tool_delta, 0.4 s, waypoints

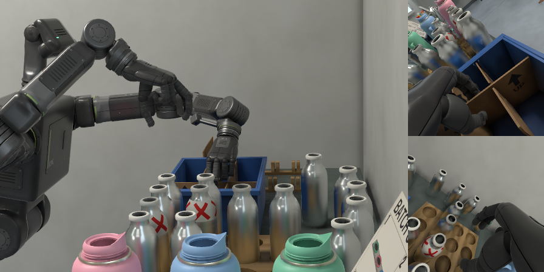R -91 259 1431, 18 98 -2, 98 -18 -13, 63, tips 15 8 124, 24 86 126, 6 86 125, -10 40 66, -21 39 59. L 4 510 1728, -9 99 -8, 26 11 96, 24, tips 15 -27 124, 21 -66 125, 4 -65 123, -9 -33 67, -20 -33 62. Base. Camera 1384, -1 21 98, 100 5 0

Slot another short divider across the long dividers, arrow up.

R500500500500500500499t500500500i500500500m500500500r500500500l500500501 L504502460500500499502t500500500i500499501m500499501r499500501l500500500 B500500500
